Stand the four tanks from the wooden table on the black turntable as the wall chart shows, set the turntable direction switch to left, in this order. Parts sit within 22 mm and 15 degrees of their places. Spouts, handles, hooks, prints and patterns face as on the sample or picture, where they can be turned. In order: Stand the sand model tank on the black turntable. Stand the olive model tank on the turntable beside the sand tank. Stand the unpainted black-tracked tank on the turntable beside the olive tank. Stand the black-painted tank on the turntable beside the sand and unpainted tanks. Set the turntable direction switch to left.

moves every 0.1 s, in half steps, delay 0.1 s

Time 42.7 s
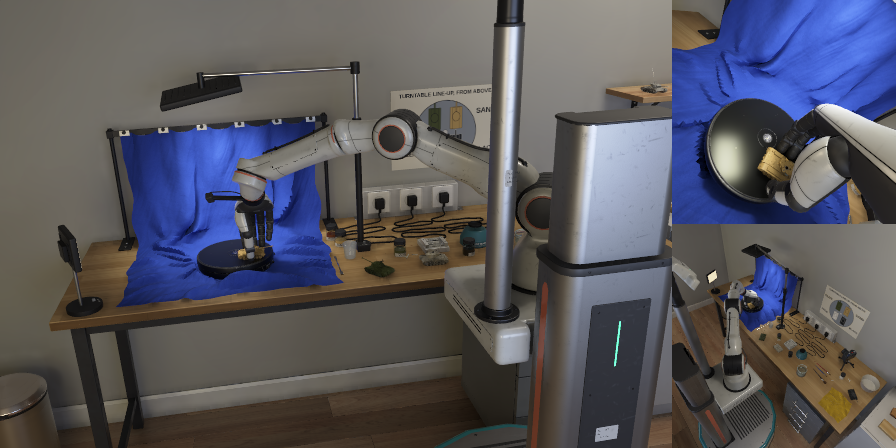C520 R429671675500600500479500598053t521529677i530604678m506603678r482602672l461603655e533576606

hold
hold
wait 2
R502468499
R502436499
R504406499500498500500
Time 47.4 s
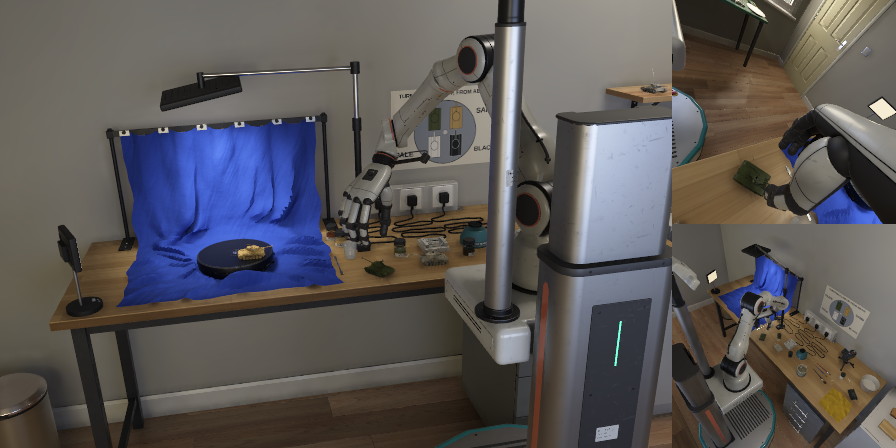C520 R518659662500600500435500424067t521523677i530611678m506611678r482611672l461614655e582538618

R522542491
R522562491
R519570494
R510562497
R504550499
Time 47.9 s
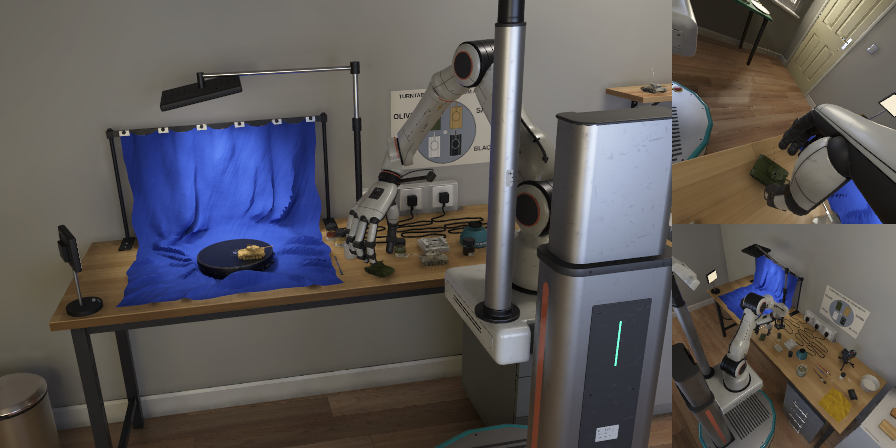C520 R523673660500600499436500423067t521523677i530611678m506611678r482611672l461614655e580541622

R501538497
R501526497503500501500
R504512499
hold
R502496499
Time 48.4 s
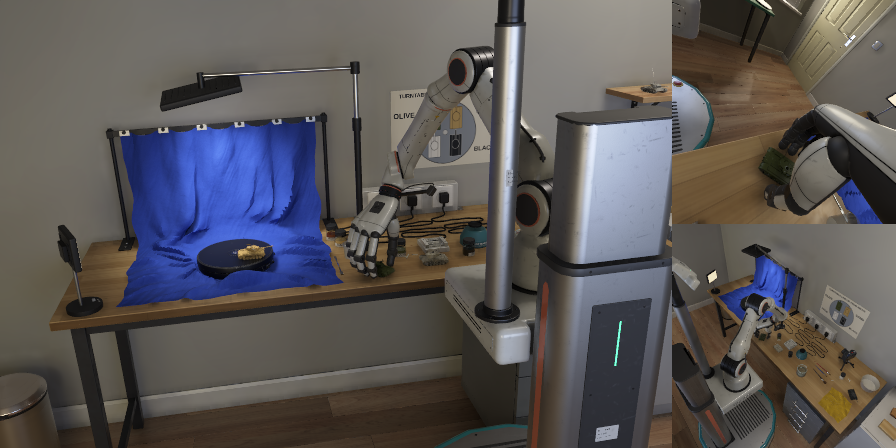C520 R523681660500600500436500423067t521523677i530611678m506611678r482611672l461614655e578545626

Rt500504500i500496500m500497500r500497501l500497500
Rt500509500i500490500m500491500r500492501l500492500
Rt500512500i500487500m500488500r500488500l500489500
Rt500511500i500488500m500488500r500488500l500488500
Rt500504500i500494500m500495500r500494500l500495500
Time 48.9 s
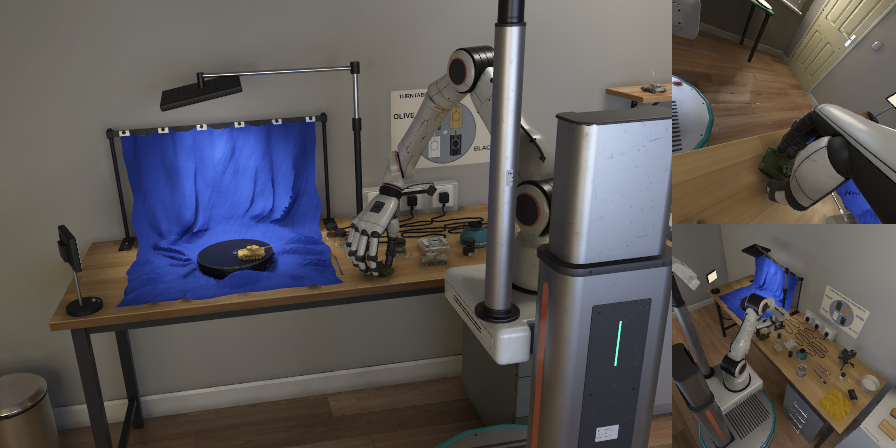C520 R523681660500600500436500423043t521534677i530598679m506598678r482598673l461602655e578545626

Rt500499500r500496500l500495500
Rt500504499i500497499r500496500l500495500
Rt501510497i500495498m500498499r500496500
Rt501513497i500493498
Rm500498499r500497499
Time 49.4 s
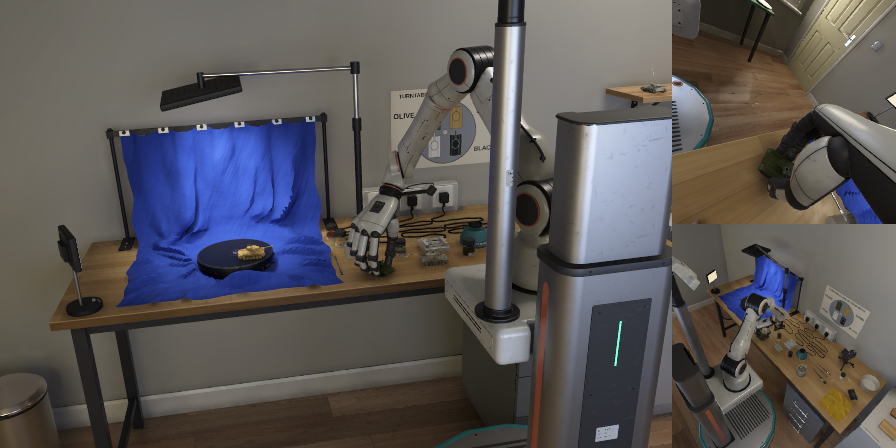C520 R523681660500600500436500423040t522535676i530596678m506597678r482594673l461595655e578545626

Rt500512498i500492498m500497499l500499500
hold
Ri500492499
R502490499
R502466499
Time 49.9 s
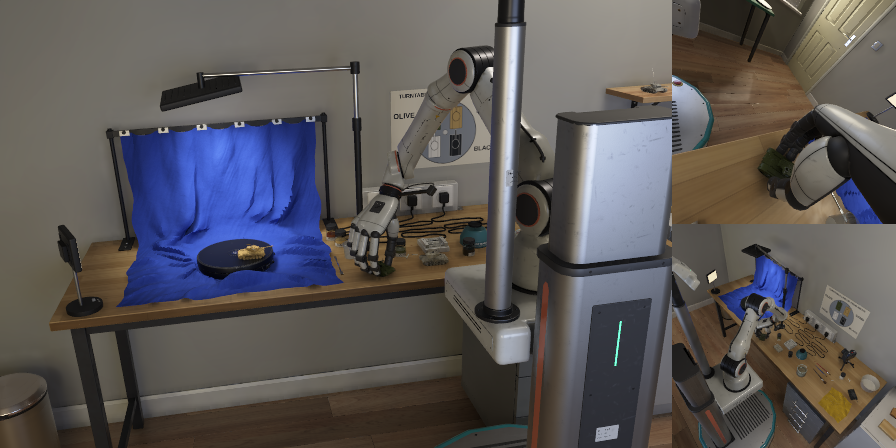C520 R523681660500600500436500423040t522535676i530596678m506596677r482593673l460594655e578545626

R502436499
R498410501500502500500
R490400503500508500500
R474420511499522498500
R457448518497534499500
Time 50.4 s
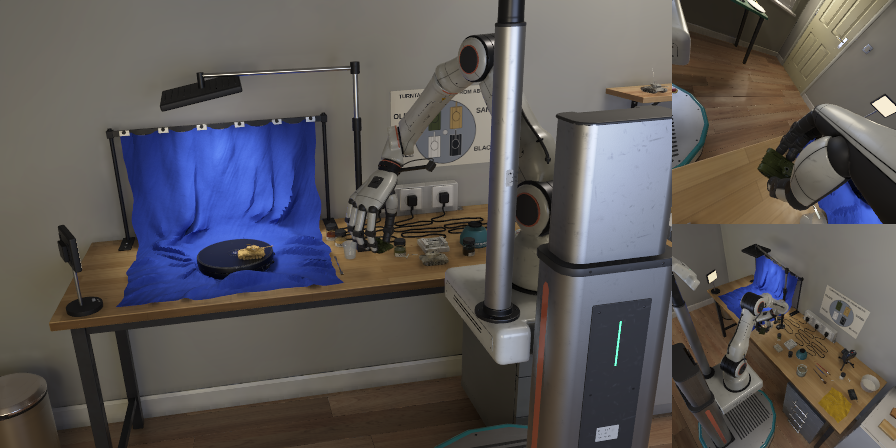C520 R520660662500600501430501429040t522535676i530596679m506596677r482593673l460594655e583536616

R452474520498538501500
R450484520500538500500
R450486520501538502500
R450488520503538501500
R452488520503538501500
